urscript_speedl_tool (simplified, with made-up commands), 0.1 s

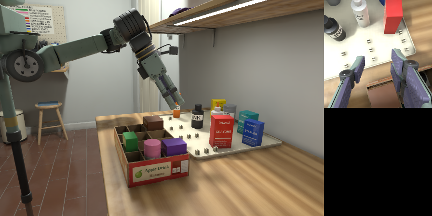R 39 138 615, 53 85 3, 6 0 -100, 44. Base. Camera 1082, 0 26 97, 100 -2 0

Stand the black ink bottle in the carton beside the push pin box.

speedl(in_tool([0.110, -0.186, 0.088, -0.18, -0.19, 0.29]), a=5)
rq_move(161)
set_base([0.000, 0.000, 0.00])
